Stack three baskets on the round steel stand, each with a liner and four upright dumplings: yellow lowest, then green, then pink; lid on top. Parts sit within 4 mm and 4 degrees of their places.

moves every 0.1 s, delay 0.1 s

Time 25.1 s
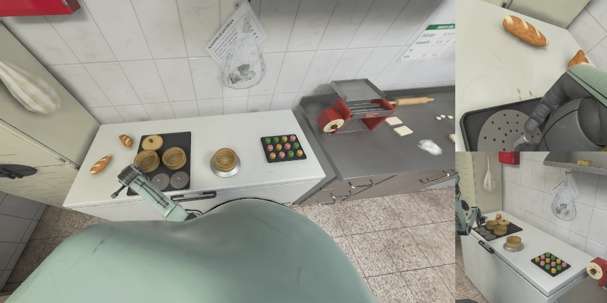C556 R375702333498600502427497569005t520539649i521574650m508552590r487548580e471656266 E526556

Rt500505500i501494500
Rt499505500i500494500
Rt500502499i500497499m500500499
Rt501506497i501493497m500500496r500500497
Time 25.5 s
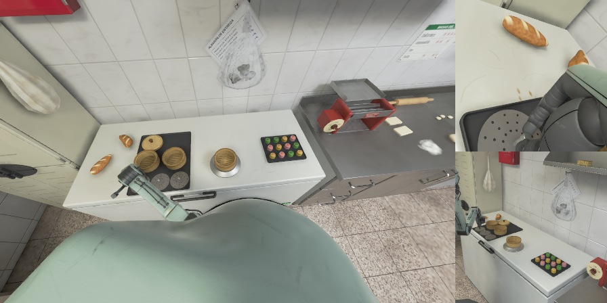C556 R375701333498600502427497569000t520542649i521570651m508552590r487548580e471656266 E526556

Rr500500496
R500499500t500509498i501492498m500500496
R500493500m500500496r500500496
R500485500m500500496
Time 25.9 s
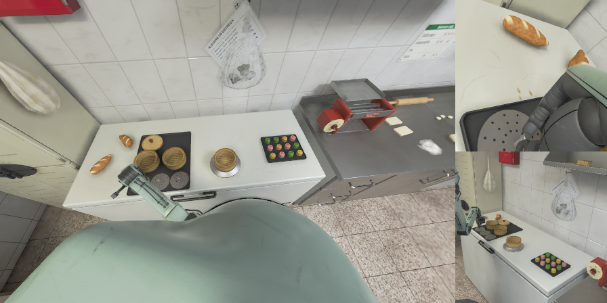C556 R375701333498600502427498569000t519542649i521569650m508553585r487548576e471656266 E526556

R503471501t501508498m500500496r500500497
R507459502500501500500m500500496r500501497
R516451505500503500500
R527449508500505500500m500501497r500501497
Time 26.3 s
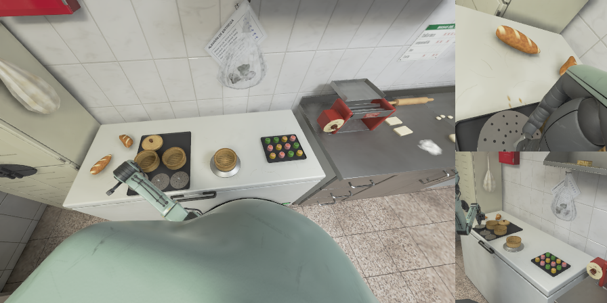C556 R377687334498600502428497570000t519542649i521569651m508553580r487549572e471656267 E526556

R539455511500506500500
R548464513499506500500
R554474515499506499500
R557482516500506499500
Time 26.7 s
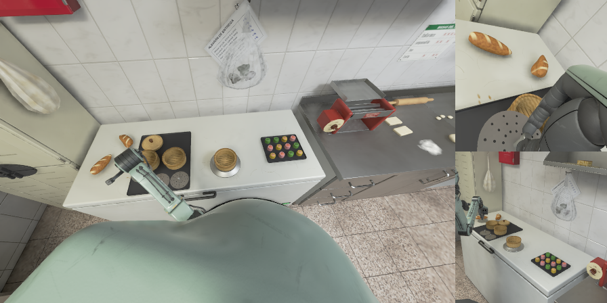C556 R392671338497600502434496575000t519542649i521569651m508554578r487550570e475657268 E526556

R559489517500506499500
R560494517499506499500
R561497517499506499500
R560500517500506499500
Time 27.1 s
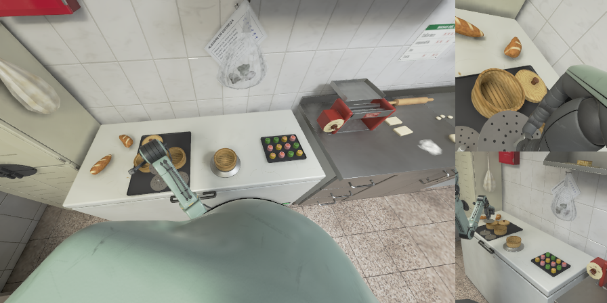C556 R418665345497600502441496581000t519542649i521569651m508554578r487550570e485660268 E526556

R560504517500506499500
R561505517500506499500
R560507517500506499500
R559508517500506499500
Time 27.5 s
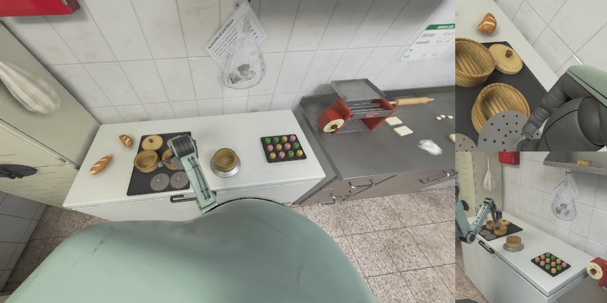C556 R444666352497600503448496585000t519542649i521569651m508554578r487550570e495662266 E526556

R559508516500506499500
R559508516500506499500
R559509516500506499500
R558509516500506499500
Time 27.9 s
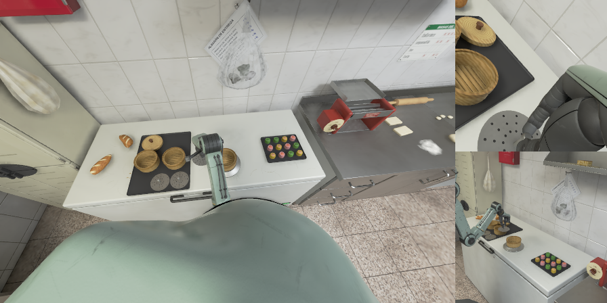C556 R471669360498600503456497590000t519542649i521569651m508554578r487550570e503663264 E526556

R555513516500505499500
R548517514500503499500
R532520509
R516520504501501499500
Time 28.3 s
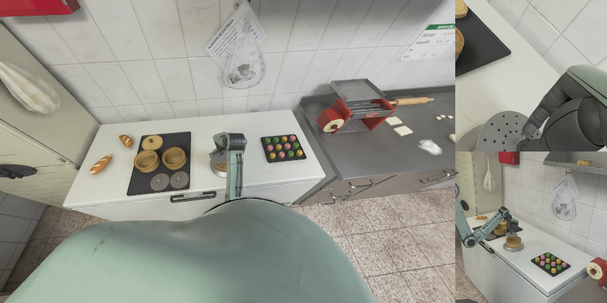C556 R495675366498600502462497593000t519542649i521569651m508554578r487550570e508663265 E526556

R505513501
hold
hold
R501509500500500501500
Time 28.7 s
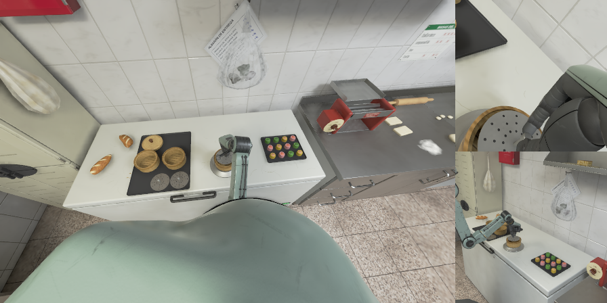C556 R499681368499600503463497593000t519542649i521569651m508554578r487550570e509664263 E526556

R501519500500500503500t502508498r500501500
R501526499
R501528499501500501500
R500523499
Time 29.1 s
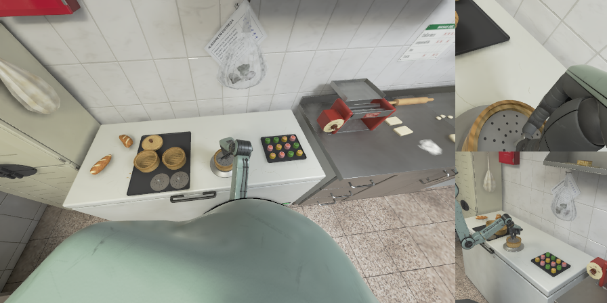C556 R499688367496600503463496593000t520542649i521569651m508554578r487550569e509664260 E526556

R500516500
R500507500
hold
hold
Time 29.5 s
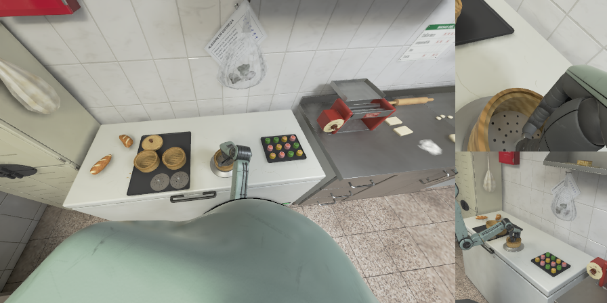C556 R499696367496600504463495593000t520542649i521569651m508554578r487551570e509665257 E526556

R500501500
Rt501506498i501494498
Rt500502499i500498499
Rt500499500i500501500
hold
Rt500499500i500501500
Rt500499500i500501500
Rt500497500i499503500
Rt500494500i499507499m500500502r500499503
Rt500492500i499509499m500501504r500499506
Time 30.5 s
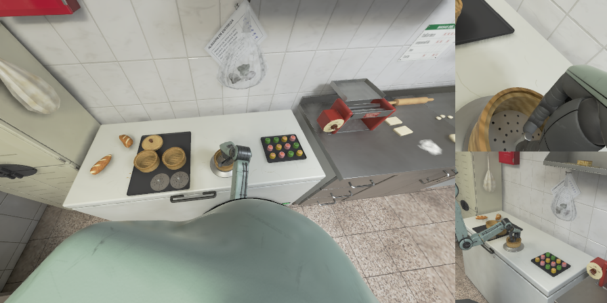C556 R499696367496600503463495593004t520540649i521572651m508554578r487551570e509665257 E526556

Rt500492500i499509500m500499508r500499507
Ri499505500m500500505r500499506
Rr500499504
Rm500500503
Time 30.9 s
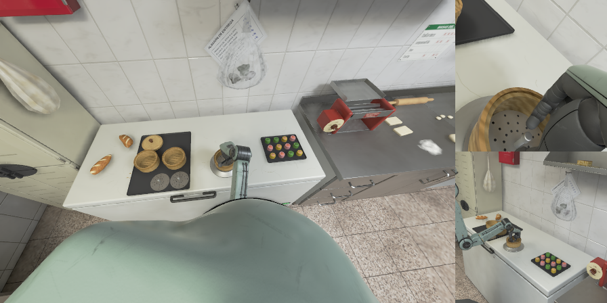C556 R499696367496600503463495593018t519531649i520582650m508553585r487549578e509665257 E526556

hold
R500499500r500500501
R500493500m500500502
R501485500
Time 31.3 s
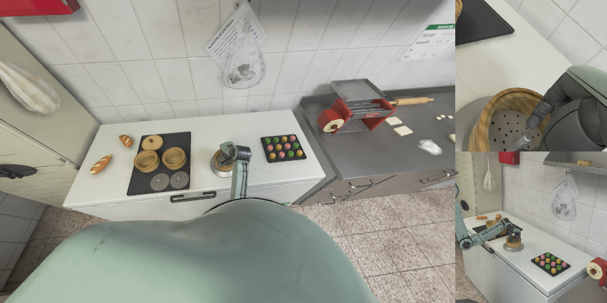C556 R499695367496600503463495593018t519530649i520582650m508553588r487548579e509665257 E526556

R502475500m500499502
R505469501500501501500
R520475503499503502500
R537486504498505502500
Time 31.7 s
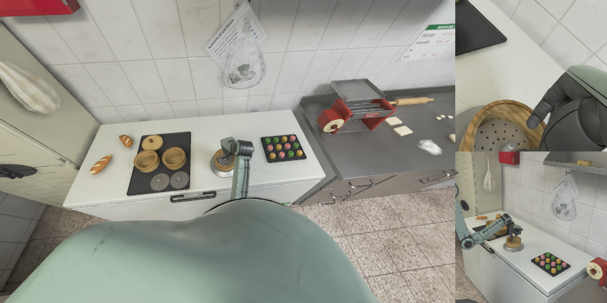C556 R503684368495600504465495594018t519530649i520582650m508552590r487548580e511664262 E526556

R552495506498510504500
R560502507497515506500
R563504507497517507500
R564505506498517507500
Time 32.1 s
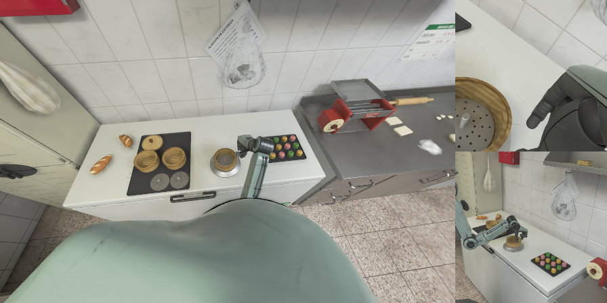C556 R524683370488599502481496598018t519530649i520582650m508552590r487548580e515663265 E526556

R564505506499517507500
R564505506499517506500
R564506506500517506500
R563506506500517507500
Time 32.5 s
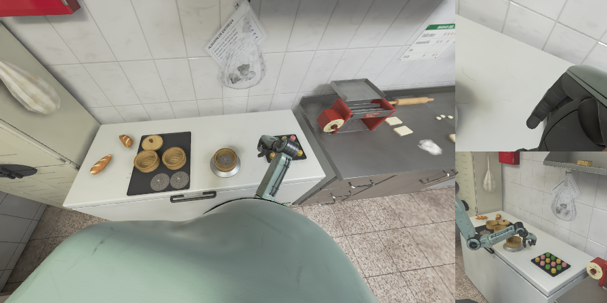C556 R553685373477597504507497600018t519530649i520582650m508552590r487548580e525660270 E526556

R564505506500517507500
R564505506501518506500
R563505506502518506500
R563506506502517506500
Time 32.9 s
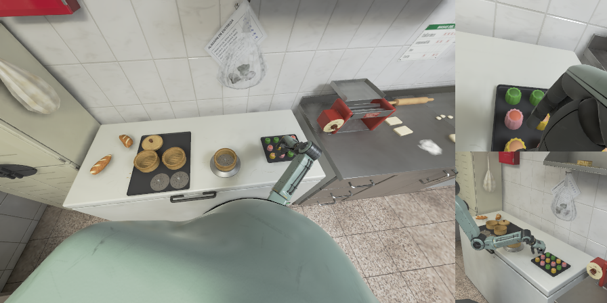C556 R584687376466593514536499593018t519530649i520582650m508552590r487548580e540654276 E526556

R563506506503517506500
R562506506503517505500
R559506505503515504500
R554506505502511502500
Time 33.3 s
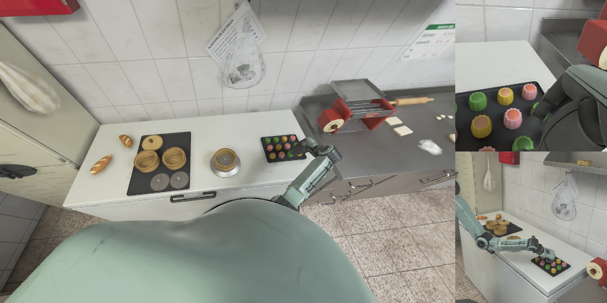C556 R608690378462589524555501583018t519530649i520582650m508552590r487548580e550648279 E526556

R540510504501506501500
R524513503501503499500
R510510502
R502504502
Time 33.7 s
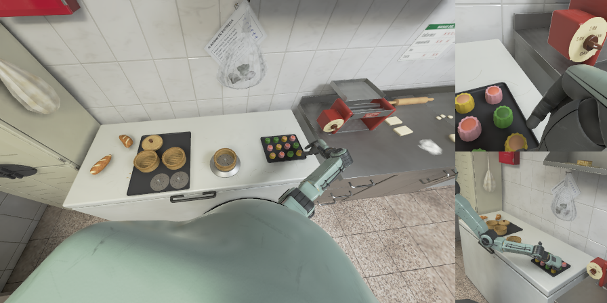C556 R623694379462588529562501579018t519530649i520582650m508552590r487548580e562639283 E526556

hold
hold
R495509508t500499500i500501500
R491518514t500495500i500504500
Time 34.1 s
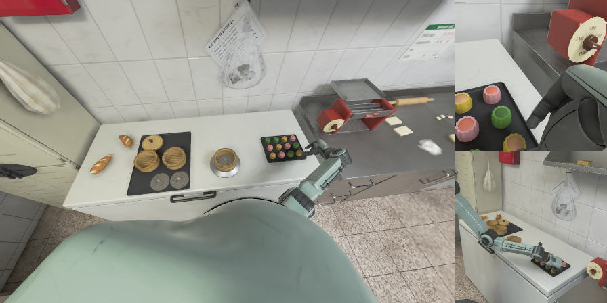C556 R624695380463588529562500578018t519530649i520582650m508552590r487548580e562639284 E526556

R492523511499500500500i499505500
R496522505
R498513501
hold
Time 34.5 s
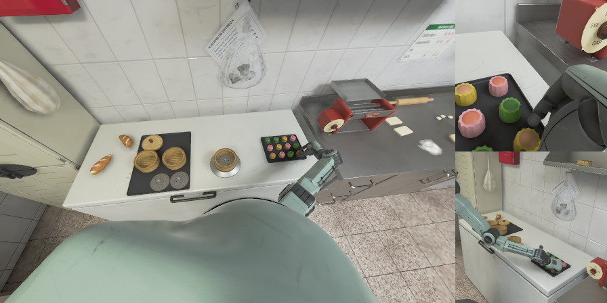C556 R621704384463588528562501579025t519526649i519587650m508552590r487548580e563636287 E526556

hold
hold
Rt500504500i500498500
Rt500507500i500495500
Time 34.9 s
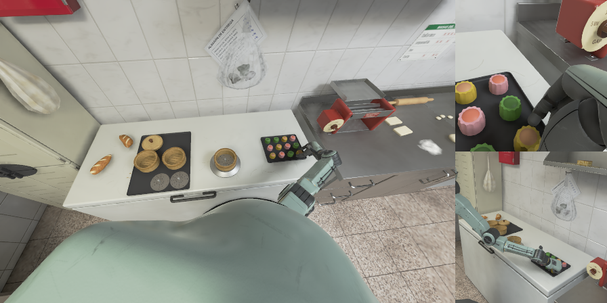C556 R621704384463589529562500579025t519525649i519587650m508552590r487548580e563636287 E526556

Rt500507500i501495500
R500500500t500506500i501494500
Rt500505500i501495500
Rt500502500i500498500
